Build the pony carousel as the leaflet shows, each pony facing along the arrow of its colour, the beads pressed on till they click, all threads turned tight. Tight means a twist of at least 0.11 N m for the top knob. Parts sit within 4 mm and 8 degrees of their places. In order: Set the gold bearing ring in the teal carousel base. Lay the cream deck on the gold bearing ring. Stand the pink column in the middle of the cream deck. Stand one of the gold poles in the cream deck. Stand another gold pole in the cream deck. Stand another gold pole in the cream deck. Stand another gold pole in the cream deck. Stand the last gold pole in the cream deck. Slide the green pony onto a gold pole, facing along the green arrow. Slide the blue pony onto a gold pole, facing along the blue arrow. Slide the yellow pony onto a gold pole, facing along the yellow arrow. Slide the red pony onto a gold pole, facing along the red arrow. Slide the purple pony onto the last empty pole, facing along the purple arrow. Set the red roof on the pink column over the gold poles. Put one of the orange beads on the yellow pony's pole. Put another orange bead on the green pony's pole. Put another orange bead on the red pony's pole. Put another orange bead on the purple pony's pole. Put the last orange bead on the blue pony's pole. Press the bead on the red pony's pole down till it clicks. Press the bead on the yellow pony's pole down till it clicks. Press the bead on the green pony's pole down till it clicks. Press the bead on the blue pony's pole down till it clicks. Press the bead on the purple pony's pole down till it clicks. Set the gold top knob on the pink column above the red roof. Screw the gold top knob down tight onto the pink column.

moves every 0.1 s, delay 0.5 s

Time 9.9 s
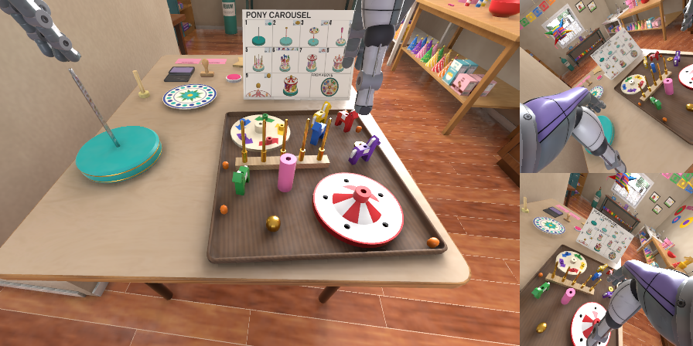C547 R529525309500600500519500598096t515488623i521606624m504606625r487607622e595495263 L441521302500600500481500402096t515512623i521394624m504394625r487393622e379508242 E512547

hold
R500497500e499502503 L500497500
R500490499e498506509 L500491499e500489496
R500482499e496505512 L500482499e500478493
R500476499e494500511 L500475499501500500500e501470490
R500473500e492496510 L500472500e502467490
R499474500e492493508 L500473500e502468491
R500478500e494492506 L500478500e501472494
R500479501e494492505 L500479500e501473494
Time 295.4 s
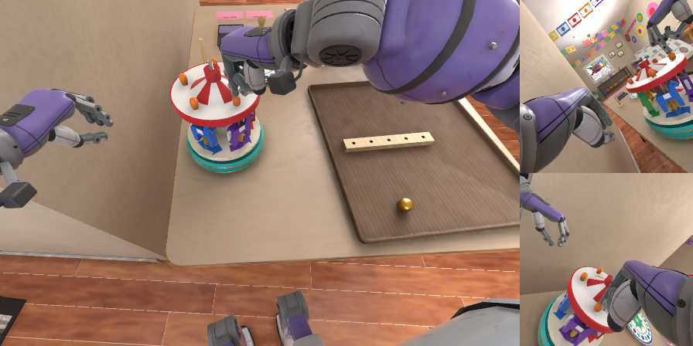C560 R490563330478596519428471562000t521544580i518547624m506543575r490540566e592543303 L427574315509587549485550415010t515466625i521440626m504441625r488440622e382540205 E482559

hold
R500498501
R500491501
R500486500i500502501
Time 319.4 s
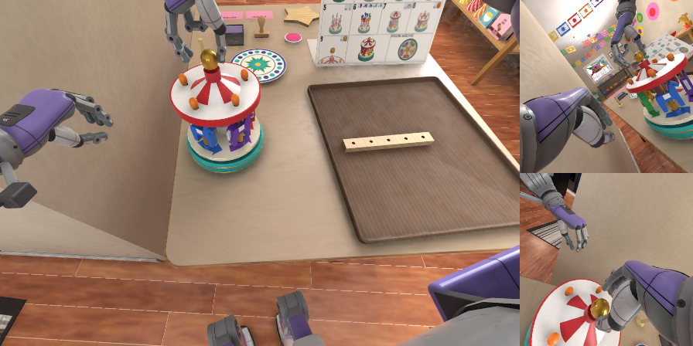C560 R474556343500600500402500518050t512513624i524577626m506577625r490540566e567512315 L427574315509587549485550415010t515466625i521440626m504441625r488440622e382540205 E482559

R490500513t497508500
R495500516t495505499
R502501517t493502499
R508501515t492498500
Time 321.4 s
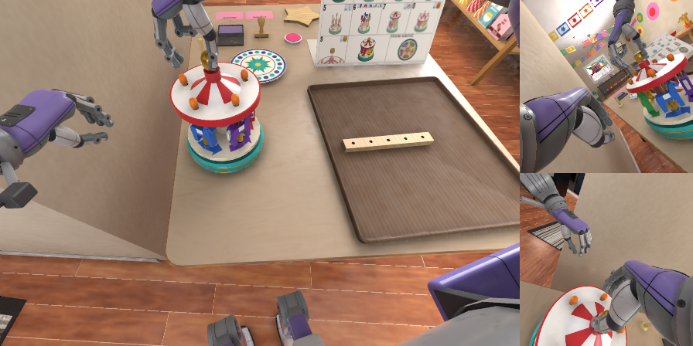C560 R468556340500600500402500519051t519511625i524577626m506577625r490540566e563511316 L427574315509587549485550415010t515466625i521440626m504441625r488440622e382540205 E482559

R513502511t492496500
R516502506t495493501
R516501499t498492501
R514500493t501492501e514496497
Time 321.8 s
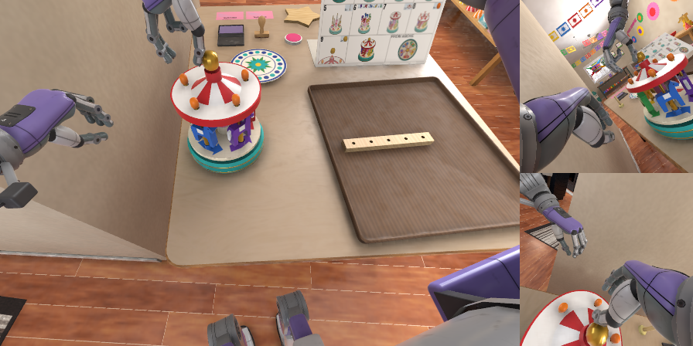C560 R466556345500600500402500519039t519524623i524577626m506577625r490540566e559512316 L427574315509587549485550415010t515466625i521440626m504441625r488440622e383540205 E482559

R509499489t502494501
R504499486t504496501
R498500486t504498500
R493500487t505501500
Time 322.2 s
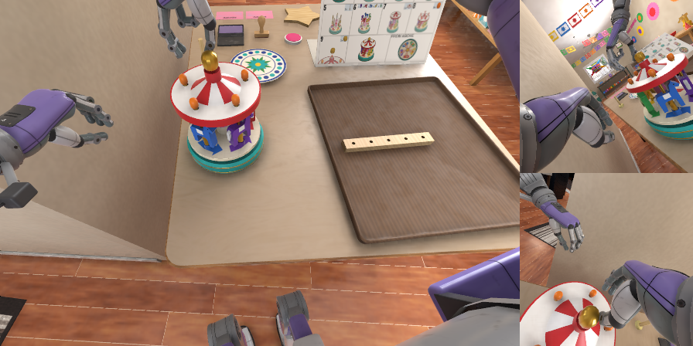C560 R471556348500600500402500518043t510520624i524577626m506577625r490540566e563514316 L427574315509587549485550415010t515466625i521440626m504441625r488440622e382540205 E482559

R488500491t504503500
R485500495t504505500
R485500502t502507500
R486500507t500509499
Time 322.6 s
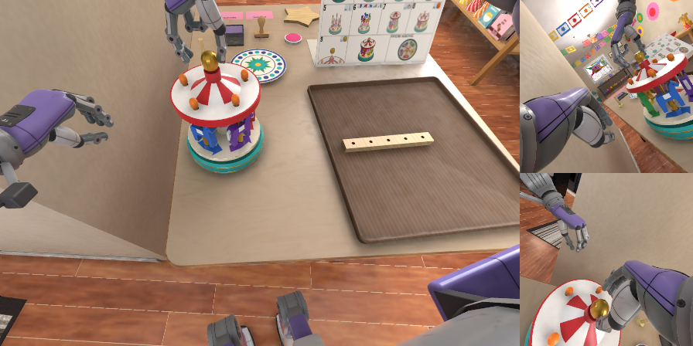C560 R473556343500600500402500518051t512512625i524577626m506577625r490540566e567512315 L427574315509587549485550415010t515466625i521440626m504441625r488440622e382540205 E482559

R490500513t497510499
R496500516t494508499
R503500518t492504500
R508501516t492500500
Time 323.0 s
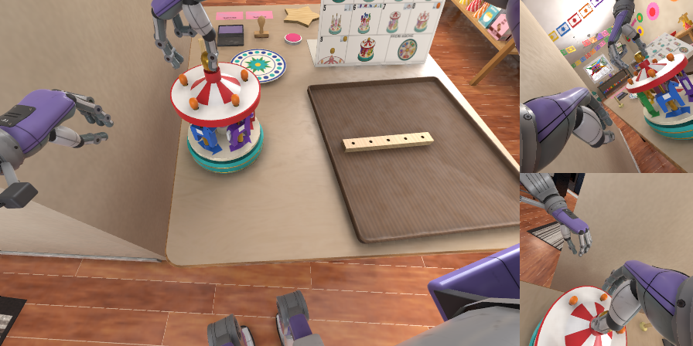C560 R468556340500600500402500519052t519510625i524577626m506577625r490540566e563512316 L427574315509587549485550415010t515466625i521440626m504441625r488440622e382540205 E482559

R513502511t492495500
R515502507t494493501e511500498
R511501503t497491501
Rt501492501
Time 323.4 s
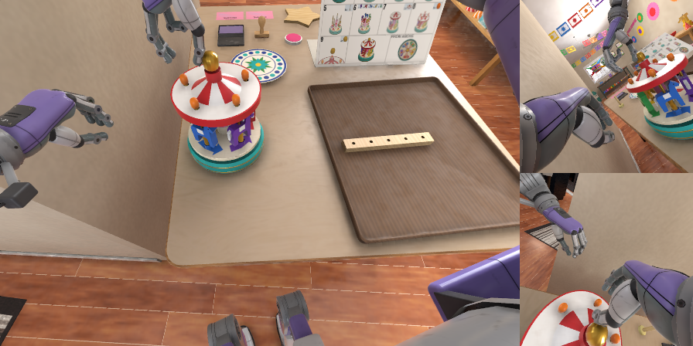C560 R466556345500600500402500519038t519524624i524577626m506577625r490540566e559513316 L427574315509587549485550415010t515466625i521440626m504441625r488440622e383540205 E482559

R501500500t503496500
Rt504499500
R501500499t504500500
R506500497t504500500
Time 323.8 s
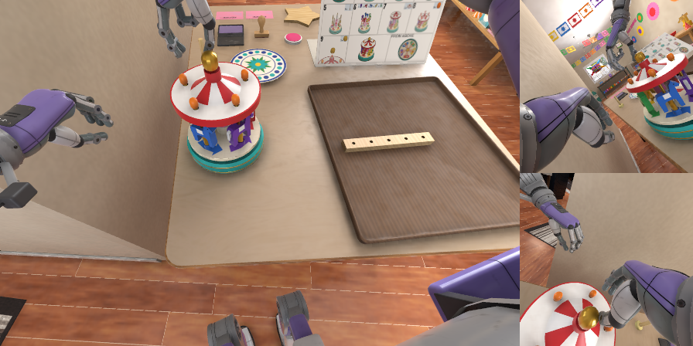C560 R470556348500600500402500518043t511519624i524577626m506577625r490540566e562512316 L427574315509587549485550415010t515466625i521440626m504441625r488440622e382540205 E482559

R510500493
R510500488t504499500
R505500484t505499501
R498500484
R492499486t504502500
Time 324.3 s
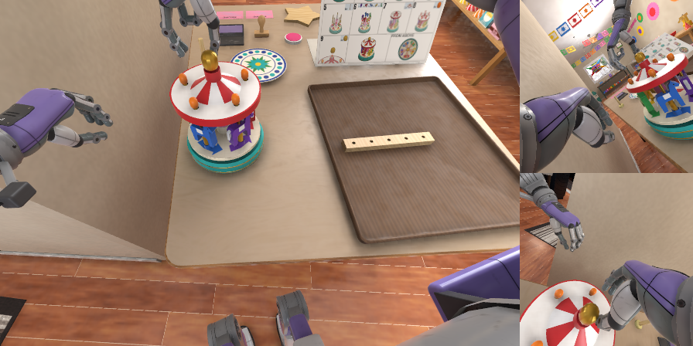C560 R471556348500600500402500518046t512517624i524577626m506577625r490540566e563512316 L427574315509587549485550415010t515466625i521440626m504441625r488440622e382540205 E482559

R487499490t503504500
R484500495t501504500
R484500502t499505500
R486500508t498504500e485497502
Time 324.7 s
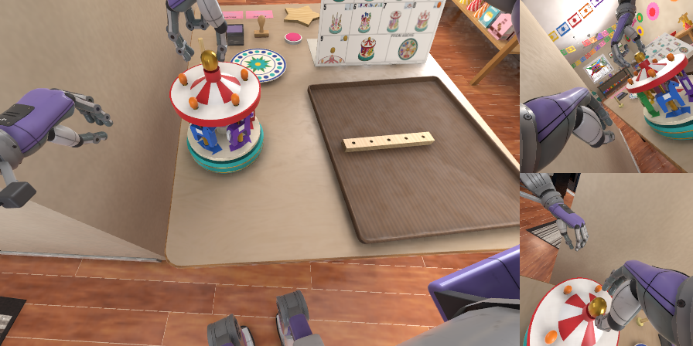C560 R474556343500600500402500518049t515514624i524577626m506577625r490540566e567512315 L427574315509587549485550415010t515466625i521440626m504441625r488440622e382540205 E482559

R491500512t497503499
R496500516t495502499
R503501517t493501499
R508501516t492497500
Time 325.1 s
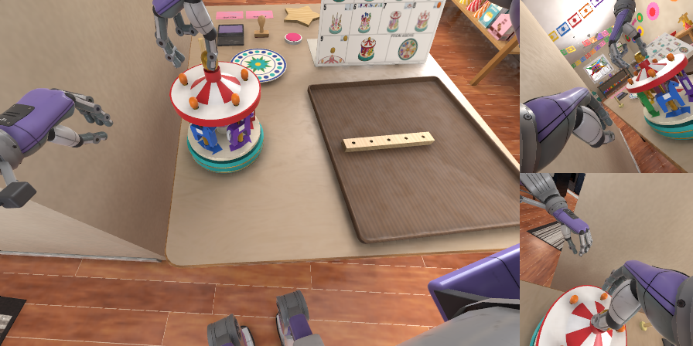C560 R469556340500600500402500518047t519515625i524577626m506577625r490540566e563512316 L427574315509587549485550415010t515466625i521440626m504441625r488440622e382540205 E482559

R514501512t492495500
R518502506t494492501
R517501498t498493501
R514500492
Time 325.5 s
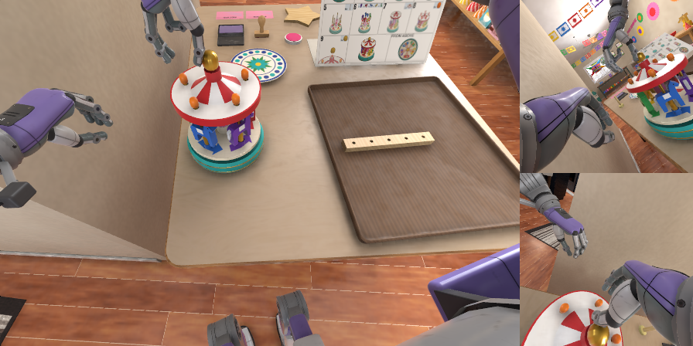C560 R465556345500600500402500519041t520521624i524577626m506577625r490540566e559512316 L427574315509587549485550415010t515466625i521440626m504441625r488440622e382540205 E482559

R509500488t503499500
R505500485t504501500
R499500485
R493499486t504502500e499493499
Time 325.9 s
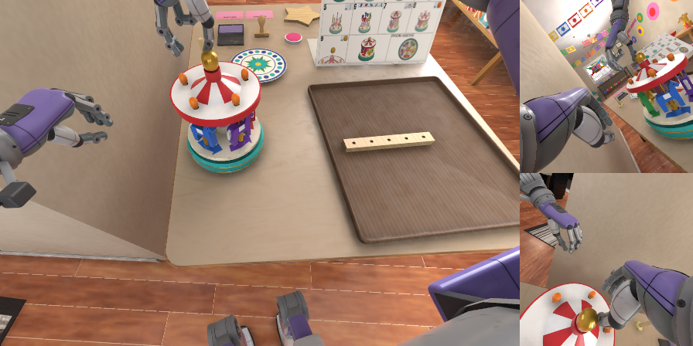C560 R471556348500600500402500519045t511518624i524577626m506577625r490540566e563513316 L427574315509587549485550415010t515466625i521440626m504441625r488440622e382540205 E482559

R487500490t504504500
R484500495t503505500
R483501502
R485500508t499507499
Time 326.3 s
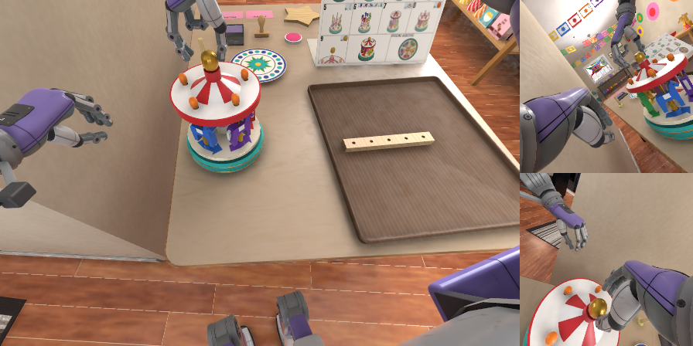C560 R474556343500600500402500518048t512514624i524577626m506577625r490540566e568512315 L427574315509587549485550415010t515466625i521440626m504441625r488440622e382540205 E482559

R489500513t497507499
R495500517t495506499
R502500518t493502500
R508501516t493499500
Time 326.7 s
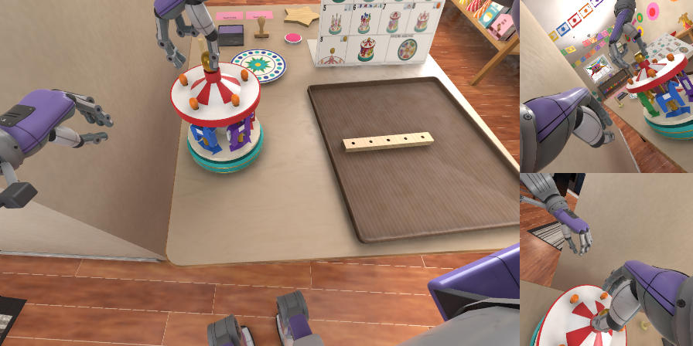C560 R469556340500600500402500518050t518513625i524577626m506577625r490540566e563511316 L427574315509587549485550415010t515466625i521440626m504441625r488440622e382540205 E482559

R514501511t494496501
R517501506t497494501
R516501499t499493501
R514500493t500493500e516495496
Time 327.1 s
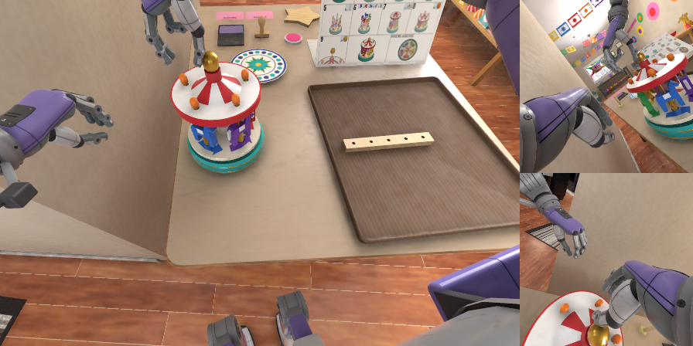C560 R465556345500600500402500519040t519522624i524577626m506577625r490540566e559512316 L427574315509587549485550415010t515466625i521440626m504441625r488440622e382540205 E482559

R510500488t502495500e515496496
R505499485e511497497
R498500484t503499500
R492499486t503501500
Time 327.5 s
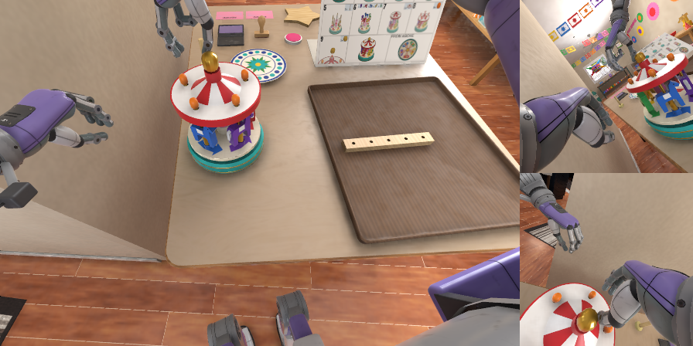C560 R471556348500600500402500519043t512520624i524577626m506577625r490540566e563514316 L427574315509587549485550415010t515466625i521440626m504441625r488440622e382540205 E482559

R488501490
R484500495t502504500
R484500502t501505500
R485500508t500507500
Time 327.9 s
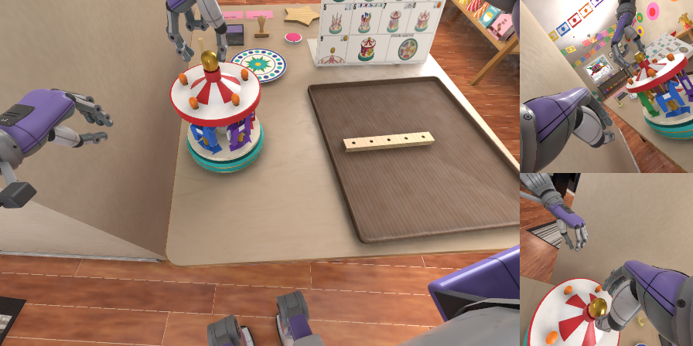C560 R474556343500600500402500518049t512513624i524577626m506577625r490540566e568512315 L427574315509587549485550415010t515466625i521440626m504441625r488440622e382540205 E482559

R490500514t498508500
R495500517t495507500
R503501518t493504500
R509501516t492500500
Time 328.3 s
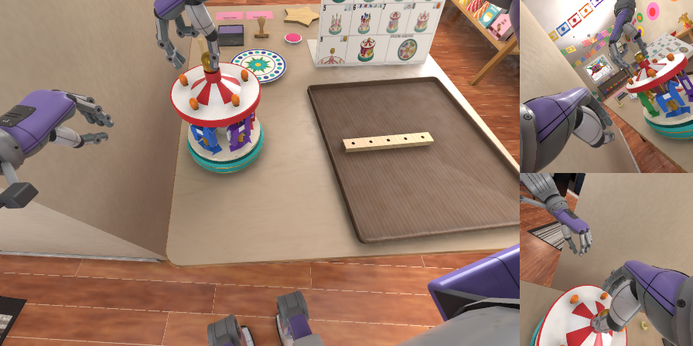C560 R469556340500600500402500518052t517511624i524577626m506577625r490540566e563512316 L427574315509587549485550415010t515466625i521440626m504441625r488440622e382540205 E482559

R514501512t493497500
R517501507t495494500e512500498
R518501500t498494500e516498497
R518500494t501495500
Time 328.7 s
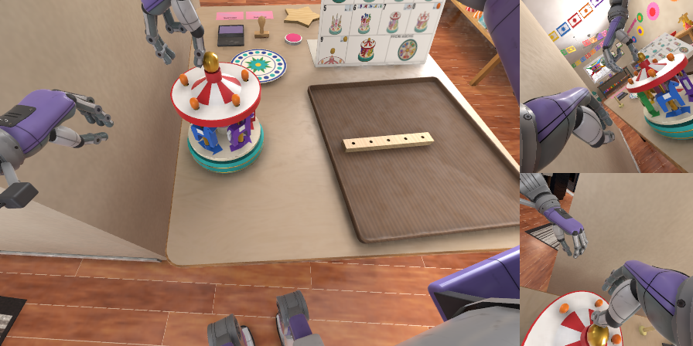C560 R465556345500600500402500519041t519521624i524577626m506577625r490540566e559513316 L427575315509587549485550415010t515466625i521440626m504441625r488440622e382540205 E482559

R517500487t503497500
R514500482t503499500
R508500487
Rt501500500
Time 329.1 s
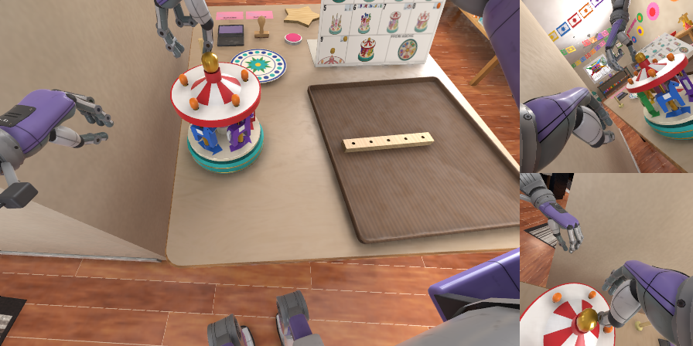C560 R471556348500600500402500518043t511520624i524577626m506577625r490540566e563513316 L427574315509587549485550415010t515466625i521440626m504441625r488440622e382540205 E482559

R500500500
hold
Rt501503500i500496499m500497500
Rt501505500i500494499m500495500
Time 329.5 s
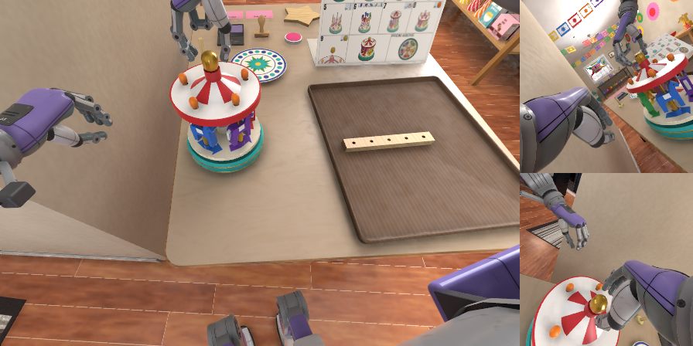C560 R477556343499600500402499518046t514516624i524577626m506577625r490540566e571512314 L427574315509587549485550415010t515466625i521440626m504441625r488440622e382540205 E482559

Rt500505500i500495500
Rt500504500i500496500m500495500
Rt500504500i500496500m500495500
Rt500504500i500495500m500495500
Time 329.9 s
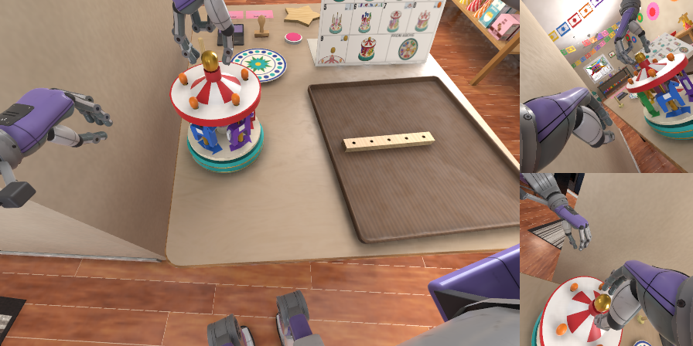C560 R477556343500600500402500518045t515516624i524576626m506576625r490540566e571512314 L427574315509587549485550415010t515466625i521440626m504441625r488440622e382540205 E482559

Rt500504500i500496500m500495500
Rt500504500i500496500m500495500
Rt500504500i500496500m500495500
Rt500499500i500498500m501500500
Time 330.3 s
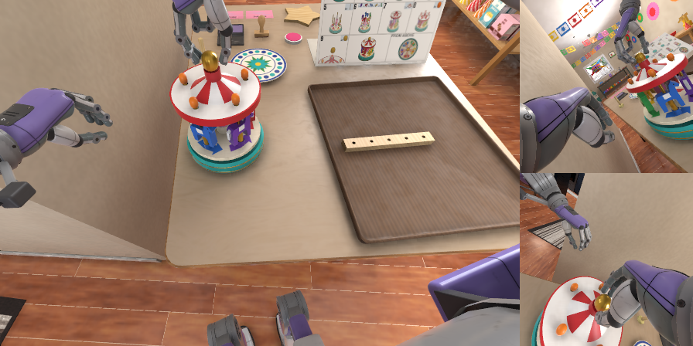C560 R477556343500600500402500518033t515522624i524570625m506570625r490540566e571512314 L427574315509587549485550415010t515466625i521440626m504441625r488440622e382540205 E482559

Rt500508498i499497499m500497498
Rt501516496i499494498m500493497r500500497
R500500500500503500500t502522493i499491497m499489496
R500500500500519500500i499491497r500500497
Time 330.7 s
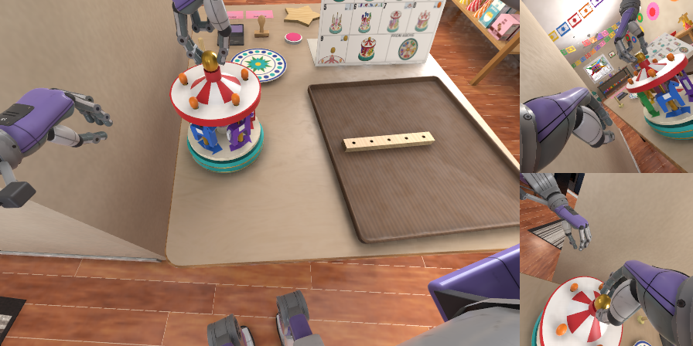C560 R477556343500600500402500518026t515525625i524565626m506566626r490540566e571512314 L427574315509587549485550415010t515466625i521440626m504441625r488440622e382540205 E482559

R500500500500537499500i498490497m500489496r500500497
R500500499500547500500t502520494m500490496e496474495
R500500500500549500500r500500497
R500500500500551500500
R500500500500552500500t505520494r500501497e466481501
R500500501500552500500
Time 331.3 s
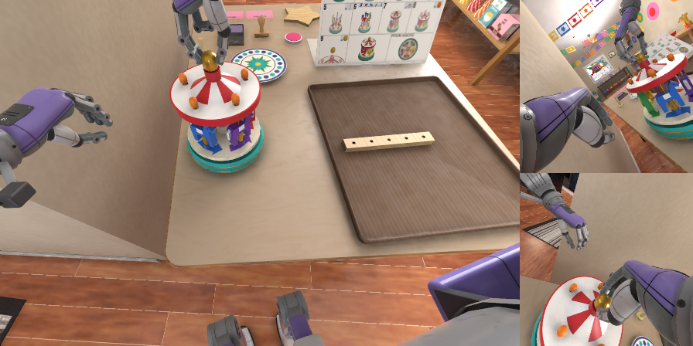C560 R477556343500600500407500536021t515528624i524565625m506564625r490540562e571509313 L427574315509587549485550415010t515466625i521440626m504441625r488440622e382540205 E482559

R501499501500553500500t509520494r500501498e454484499
R500499500500539500500
R498499499501517500500t512520494i498489497m500493497r500501499
R497499499500505500500
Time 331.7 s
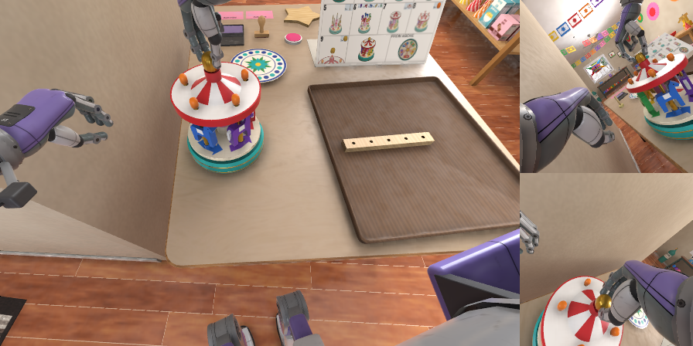C560 R477556342500600500451500587021t511528624i524564625m506565625r490540559e563500313 L427574315509587549485550415010t515466625i521440626m504441625r488440622e382540205 E482559

Rt515519494m500495498r500501499
hold
Rt513518495m500496499
Rt506508499i499495499m500498500
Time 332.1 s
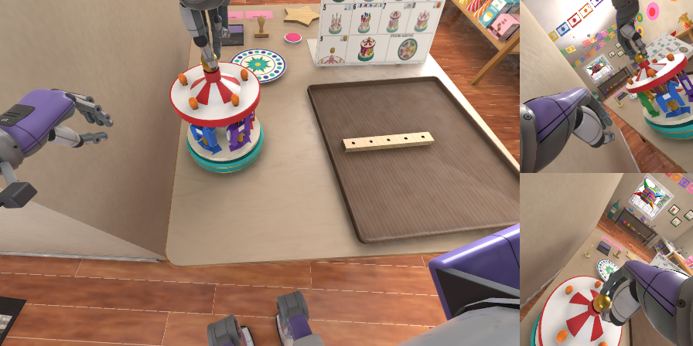C560 R478556343500600500511500599018t508529623i524564625m506560624r490542556e550496312 L427574315509587549485550415010t515466625i521440626m504441625r488440622e382540205 E482559

R496498500t500499500i500501500m500500499
Rt500499500m500501500
Rt501499500i500502500m500502500
Rt502499500i500502500m500502500
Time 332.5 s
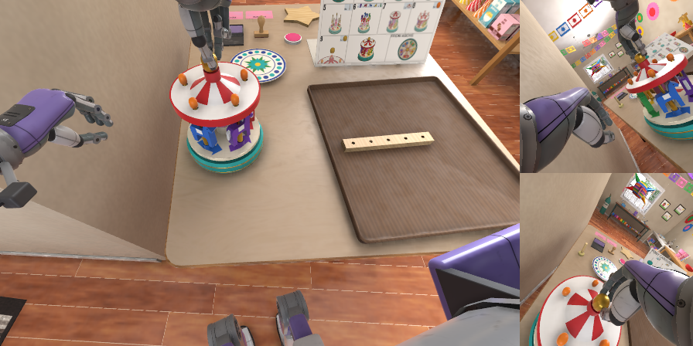C560 R478556343501600501513499599018t509530623i524565625m506560624r490543555e549496312 L427574315509587549485550415010t515466625i521440626m504441625r488440622e382540205 E482559

Rt502497500i500504500m500504500
Rt505491500i500509500m500512500r500498505
Rt507489501i500509500m500516501r500497506
R499493499t505496501i500503500m500506501r500498506 L502499495t500506500i500495500m500494500r500495500
R500482499t502495501i500505500m500505501r500500505 L504496486t500511500i500489500m500489500r500490500
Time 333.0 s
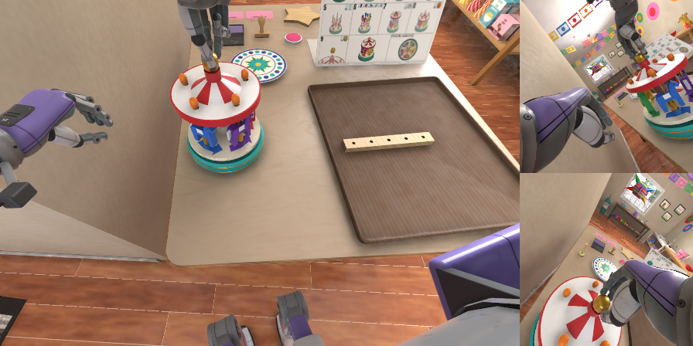C560 R478556343500600501513499599024t507526624i524567625m506563624r490543555e549496312 L427574315509587549485550415010t515466625i521440626m504441625r488440622e382540205 E482559

R506473500t501492500i500510500m500508500r500500504 L507494478t500516500i500485500m500485500r500489500
R516471502t501487500i500514500m500513500r500500503 L509493473t500517500i500483500m500484501r500487500
R530478505 L509493474t500515500i500486500m500486501r500488500
R544491507t500495500i500504500e542498494 L508494479m500491500r500488500
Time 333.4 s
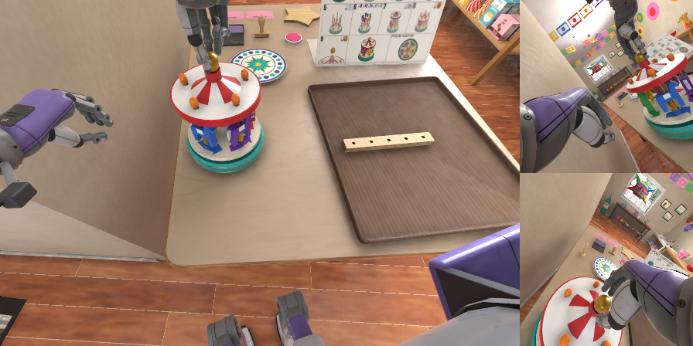C560 R477555343500600500512500599044t514517624i524576626m506577625r490540561e549496312 L427574314509587549485550415013t515467625i521439626m504439625r488439622e382540204 E482559

R552499508e550505493 L505497487
R555501508e553516493 L502499494
R554502508
R551502508
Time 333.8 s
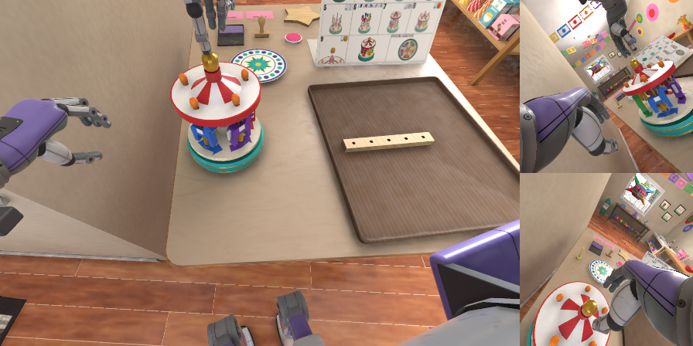C560 R484544344500600500512500599067t515506625i524588626m506588625r490540565e556492310 L431571304509587549485550415052t514487625i521420626m504420626r487423622e382535197 E482559

R541501506 L500500500
R531501504
R519501503
hold
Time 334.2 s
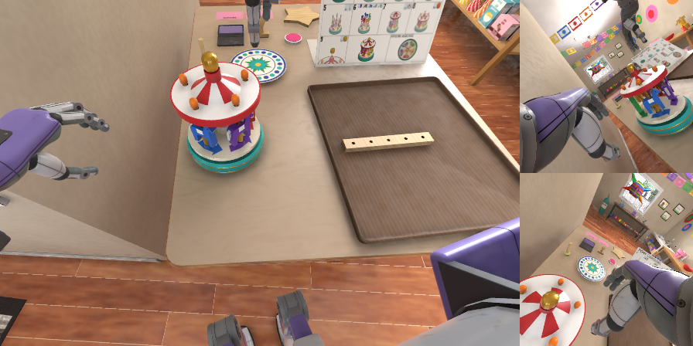C560 R506544347500600500512500599070t515504625i524589626m506589625r490540566e578497307 L432570300509587549485550415060t514491625i521416626m504416625r487415622e382532194 E482559

hold
R500500500
hold
hold
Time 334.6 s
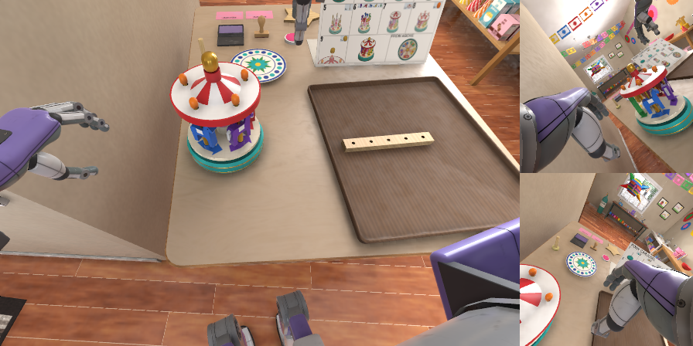C560 R519545349500600500512500599070t515504625i524589626m506589625r490540566e590501303 L432570300509587549485550415060t514491625i521416626m504416625r487415622e382532194 E482559

hold
hold
hold
hold
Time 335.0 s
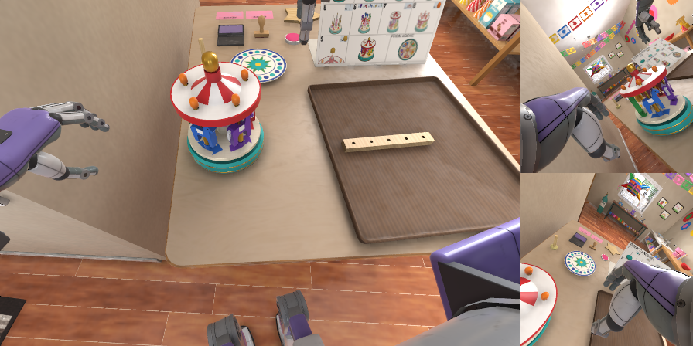C560 R520545349500600500512500599070t515504625i524589626m506589625r490540566e590501303 L432571300509587549485550415060t514491625i521416626m504416625r487415622e382532194 E482559

hold
hold
hold
hold
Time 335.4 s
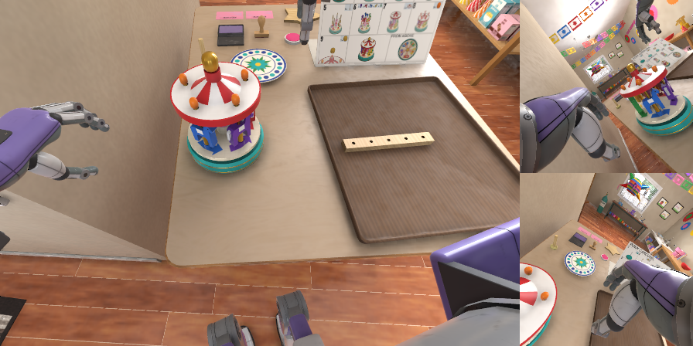C560 R520545349500600500512500599070t515504625i524589626m506589625r490540566e590501303 L432570300509587549485550415060t514491625i521416626m504416625r487415622e382532194 E482559

hold
